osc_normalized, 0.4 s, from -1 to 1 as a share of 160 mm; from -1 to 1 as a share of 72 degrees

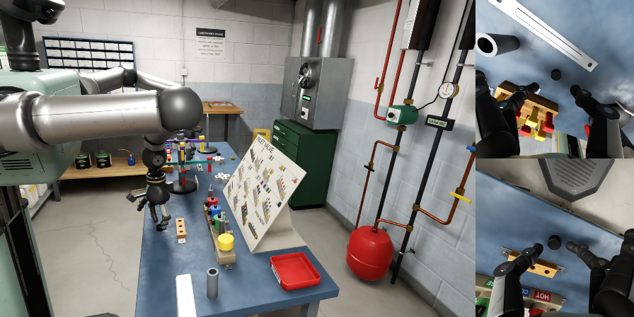R 357 -14 32, 1 0 -100, -47 88 -1, 37, tips 0 -28 145, 23 103 129, 0 26 146, -23 99 132. L 503 534 79, 0 -1 -100, 45 -89 0, 51, tips 0 35 145, 23 -103 129, 0 -34 147, -23 -100 131. Base. Camera 387 -840 564, 26 90 -35, 96 -26 5

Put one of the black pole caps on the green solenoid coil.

[-0.002, -0.002, -0.083, 0.000, 0.000, 0.000, 0.62, 0.000, 0.008, 0.003, 0.000, 0.003, 0.004, 0.000, -0.011, 0.002, 0.000, 0.000, 0.000, 0.000, 0.000, 0.000, 0.000, 0.000, 0.000, 0.18, 0.000, 0.000, 0.000, 0.000, 0.000, 0.000, 0.000, 0.000, 0.000, 0.000, 0.000, 0.000, 0.000, 0.000, 0.000]
